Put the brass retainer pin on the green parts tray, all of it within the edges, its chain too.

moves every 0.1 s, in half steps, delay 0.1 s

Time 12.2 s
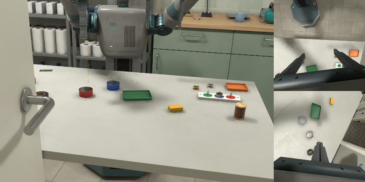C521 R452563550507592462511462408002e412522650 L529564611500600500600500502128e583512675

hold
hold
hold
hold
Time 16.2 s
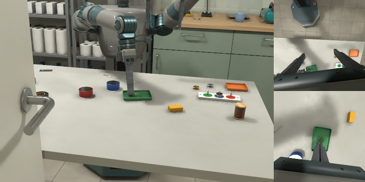C521 R496617550510597476512475404015e445555639 L529564611500600500600500502128e583512675

R495480507
R493458514
R489436518
R489410527
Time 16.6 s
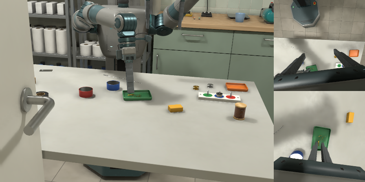C521 R496614551510597476512475404015e443551640 L529564611500600500600500502128e583512675

R488392531
R486386531e500440522
R486390531e507448523
R489410527e510462518
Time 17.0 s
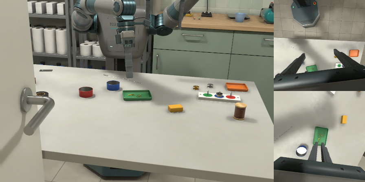C521 R494597555510597476512475404015e441540643 L529564611500600500600500502128e583512675

R492434520
R493462514
R495482507
hold
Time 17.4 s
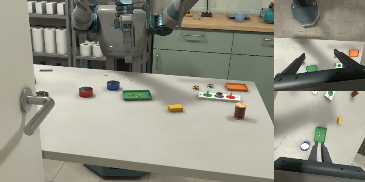C521 R493587558510597476512475404015e441536645 L529564611500600500600500502128e583512675

hold
hold
R497498505
hold
hold
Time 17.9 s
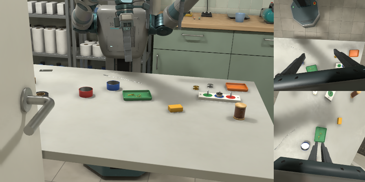C521 R493586558510597476512475404015e442536645 L529564611500600500600500502128e583512675

hold
hold
hold
hold
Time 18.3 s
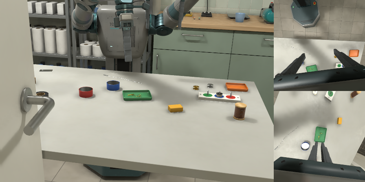C521 R493586558510597476512475404015e442536645 L529564611500600500600500502128e583512675

hold
hold
hold
hold
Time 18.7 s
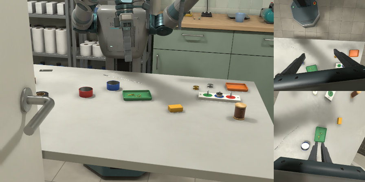C521 R493586558510597476512475404015e442536645 L529564611500600500600500502128e583512675

done
